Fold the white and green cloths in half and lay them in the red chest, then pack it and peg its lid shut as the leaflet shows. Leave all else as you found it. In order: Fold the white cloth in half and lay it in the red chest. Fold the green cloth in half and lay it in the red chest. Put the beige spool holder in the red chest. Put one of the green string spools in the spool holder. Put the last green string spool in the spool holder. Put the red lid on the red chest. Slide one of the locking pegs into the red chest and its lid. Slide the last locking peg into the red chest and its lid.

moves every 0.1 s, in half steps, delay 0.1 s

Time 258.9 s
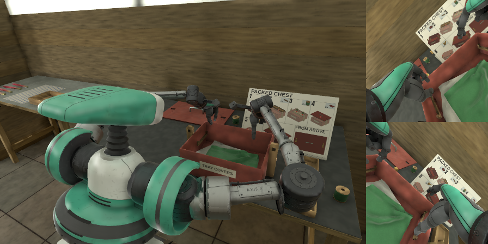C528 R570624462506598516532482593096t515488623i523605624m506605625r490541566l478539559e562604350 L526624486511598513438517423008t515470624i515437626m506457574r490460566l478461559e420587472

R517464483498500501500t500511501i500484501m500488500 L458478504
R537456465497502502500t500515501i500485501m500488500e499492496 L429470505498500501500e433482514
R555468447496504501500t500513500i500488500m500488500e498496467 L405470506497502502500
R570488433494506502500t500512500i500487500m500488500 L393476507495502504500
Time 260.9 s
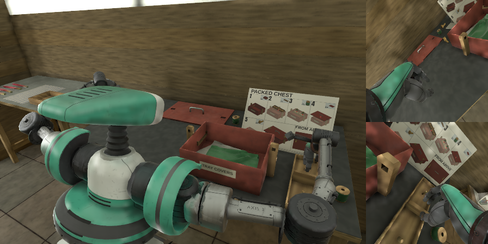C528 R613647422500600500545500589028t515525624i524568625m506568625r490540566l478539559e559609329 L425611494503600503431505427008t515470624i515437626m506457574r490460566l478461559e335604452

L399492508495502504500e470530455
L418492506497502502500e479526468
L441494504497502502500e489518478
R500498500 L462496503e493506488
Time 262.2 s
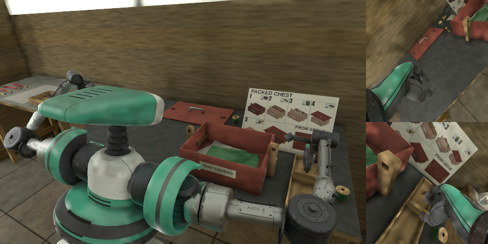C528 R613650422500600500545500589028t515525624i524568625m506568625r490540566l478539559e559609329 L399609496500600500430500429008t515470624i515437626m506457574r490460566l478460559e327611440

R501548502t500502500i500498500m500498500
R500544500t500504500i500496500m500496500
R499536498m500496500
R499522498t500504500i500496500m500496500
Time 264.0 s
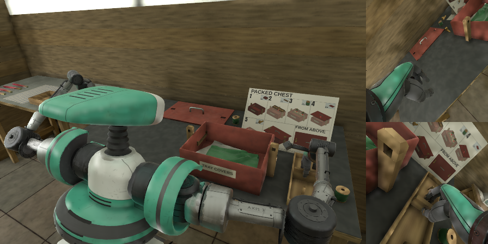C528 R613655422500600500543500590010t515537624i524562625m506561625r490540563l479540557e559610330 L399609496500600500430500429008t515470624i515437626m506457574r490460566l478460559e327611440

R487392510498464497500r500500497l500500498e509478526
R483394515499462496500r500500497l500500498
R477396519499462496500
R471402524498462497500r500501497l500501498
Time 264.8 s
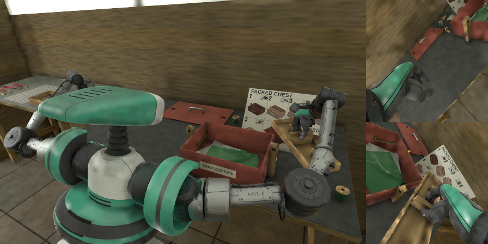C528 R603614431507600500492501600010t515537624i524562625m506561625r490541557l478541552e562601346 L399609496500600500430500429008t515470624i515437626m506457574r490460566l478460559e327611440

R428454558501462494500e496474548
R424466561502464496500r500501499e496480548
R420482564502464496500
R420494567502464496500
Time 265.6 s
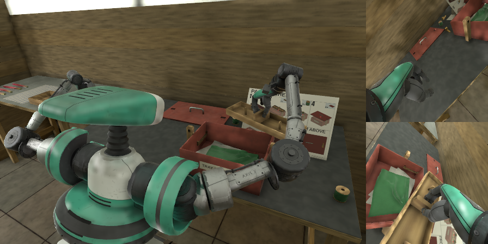C528 R572604457513599507441501581010t515537624i524562625m506561625r490543556l478542551e560596368 L399609496500600500430500429008t515470624i515437626m506457574r490460566l478460559e327611440

R425532560503464498500e486508548
R430544557503464498500e486514548
R444558546503464498500
R458562534504468499500
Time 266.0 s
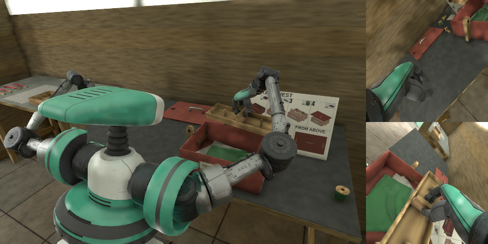C528 R556611471512598512422502562010t515537624i524562625m506561625r490543556l478542551e557597379 L399609496500600500430500429008t515470624i515437626m506457574r490460566l478460559e327612440

R475556516504476499500
R488540507504484499500
R496520501502490499500
R497508500
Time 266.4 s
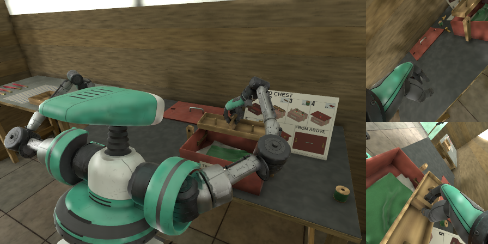C528 R550623476511598517412502547010t515537624i524562625m506561625r490543556l478542551e556602383 L399609496500600500430500429008t515470624i515437626m506457574r490460566l478460559e328612440

R499502498
hold
R502498499
hold
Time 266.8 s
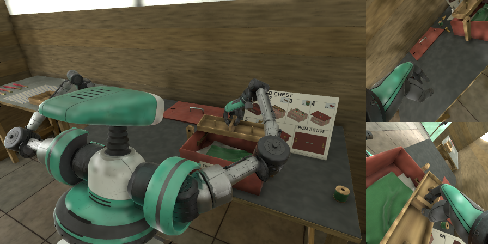C528 R550624476511598517411502545010t515537624i524562625m506561625r490543556l478542551e556603383 L399609496500600500430500429008t515470624i515437626m506457574r490460566l478460559e327612440

hold
R499500496503500500500
R500502493504502499500
R501506494
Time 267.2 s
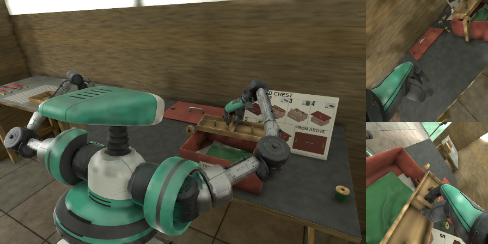C528 R550624476511598518411502545010t515537624i524562625m506561625r490543556l478542551e556603383 L399609496500600500430500429008t515470624i515437626m506457574r490460566l478461559e327612440

R500510497502500499500
R500518500
R498520501
R499524498
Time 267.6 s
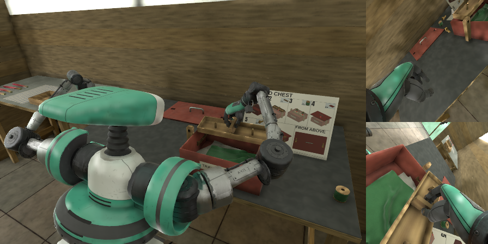C528 R550627475512597519411502545010t515537624i524562625m506561625r490543556l478542551e557605381 L399609496500600500430500429008t515470624i515437626m506457574r490460566l478461559e327612440

R499524498
R499524498e502504493
R500520500
R500510500t500512496
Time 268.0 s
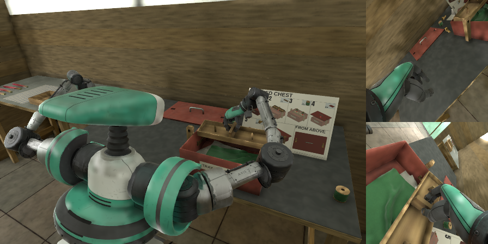C528 R550633475512597519411502545010t515537624i524562625m506561625r490543556l478542551e558607380 L399609496500600500430500429008t515470624i515437626m506457574r490460566l478461559e327611440

R499506498
hold
hold
hold
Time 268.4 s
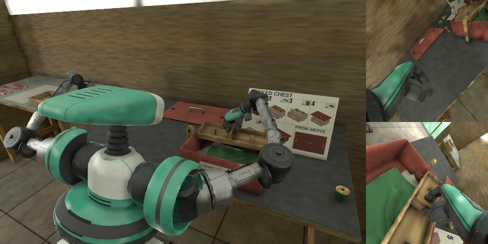C528 R550635475512597519411502545009t515537624i524561625m506561625r490543556l478542551e558607379 L399609496500600500430500429008t515470624i515437626m506457574r490460566l478460559e327611439

R503510508
R507522512503500500500
R505530514
R504528509
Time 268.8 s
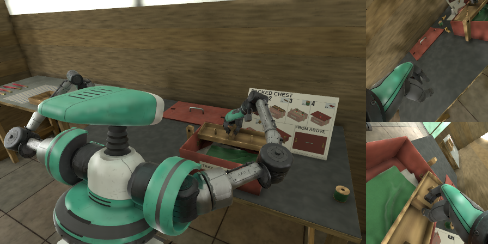C528 R550637477511597520411501545010t515537624i524561625m506561625r490543556l478542551e558608380 L399609496500600500430500429008t515470624i515437626m506457574r490460566l478460559e327611439

R500522503
R496518495
R493510488
R492504486497500500500
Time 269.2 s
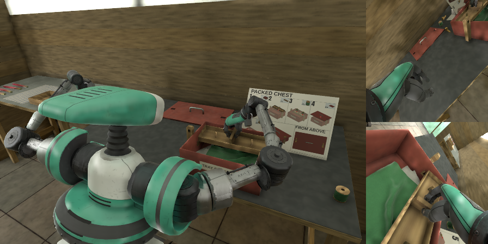C528 R551642478511597520411501545010t515536624i523561625m506560625r490543556l478542551e558611380 L399609496500600500430500429008t515470624i515437626m506457574r490460566l478461559e327611440

R496504491492500503500
R498506497489500506500
R501512504483500510500
R504512509480500513500
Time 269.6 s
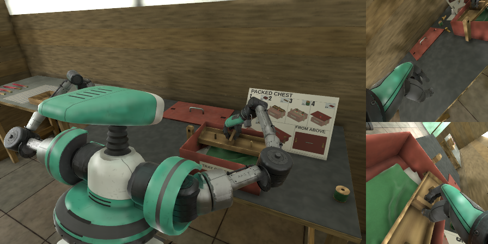C528 R550644476510598516411501546009t514536624i523561625m505560625r490543556l478542551e558611380 L399609496500600500430500429008t515470624i515437626m506457574r490460566l478460559e327611439

R506512511480500510500
R504508509485500506500
hold
hold
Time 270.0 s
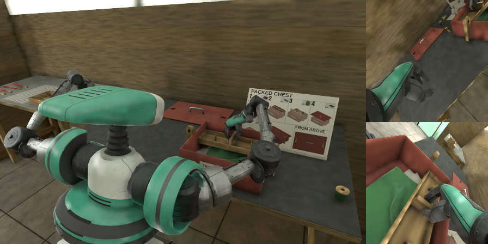C528 R551646478502600503411500546009t514536624i523561625m506560625r490543556l478542551e553611390 L399609496500600500430500429008t515470624i515437626m506457574r490460566l478460559e327611440

hold
R502504499t502509497i499496499m500496499
Rt501503499i500499499m500499499
Rt500499500i500501500m500501500
Rt500499500i500501500m500501500
Rt500498500i500502500m500502500
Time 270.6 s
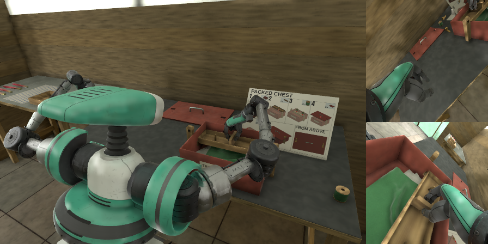C528 R551646478502600503411501546011t514535624i524562625m506561625r490543556l478542551e553611390 L399609496500600500430500429008t515470624i515437626m506457574r490460566l478460559e327611439

Rt500498500i500502500m500502500
Rt500497500i500503500m500503500
hold
Rt501496500i500501500m500501500r500500503l500498504
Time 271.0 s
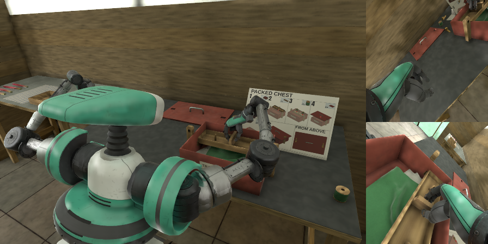C528 R551646478502600503411501546016t514533624i524565625m506564625r490543556l478542551e553611390 L399609496500600500430500429008t515470624i515437626m506457574r490460566l478460559e327611440

Rr500499504l500499503
R500494500t501497500r500498507l501498506
R500476500r500499504l501499503
R500456500r500501504l500500502
